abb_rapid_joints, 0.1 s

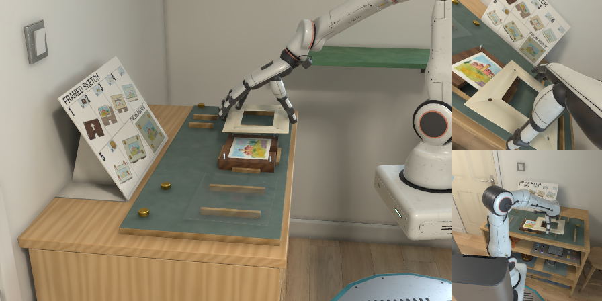R joints 41 -1 124 34 37 -77, 502 -259 81, 3 -1 -100, 99 -11 3, 136, tips 22 -33 166, 35 186 155, 5 176 174, -22 188 155, -39 134 152. Torso joints 380. Base. Camera 709 1332 664, -6 -92 -39, -100 7 -1
MoveAbsJ [41.4,-1.3,123.7,33.6,36.7,-76.9], vmax, fine, tool0;
g_MoveTo 136.3;
Set_thumb [22.0,-32.9,166.4];
Set_index [34.6,186.1,155.3];
Set_middle [5.3,176.2,174.3];
Set_ring [-21.9,187.7,155.4];
Set_little [-39.2,134.1,152.3];
Set_torso [380.0];
Set_base [0.0,0.0,0.0];

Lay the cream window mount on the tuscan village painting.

MoveAbsJ [35.8,-4.1,126.8,32.7,32.8,-69.1], vmax, fine, tool0;
Set_thumb [21.4,-26.5,169.2];
Set_index [34.5,185.8,155.7];
Set_middle [5.8,167.3,177.8];
Set_ring [-21.8,187.0,155.3];
Set_little [-39.3,134.7,152.2];
Set_base [0.1,0.1,0.0];
